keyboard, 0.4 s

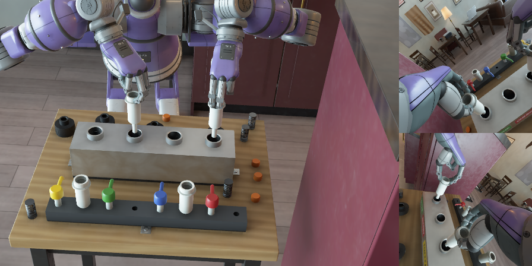R -119 732 1050, 1 100 -1, 71 -1 -70, 25, tips 15 27 124, 24 67 125, 6 67 125, -10 43 56. L 82 732 1046, 0 100 -1, 10 1 99, 26, tips 15 -27 124, 24 -68 125, 6 -68 125, -10 -43 56. Base. Camera 1789, 3 63 78, 100 -5 0

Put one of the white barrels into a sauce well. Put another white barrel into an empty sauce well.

R> f41 s1 x14 L> a1 f39 x15
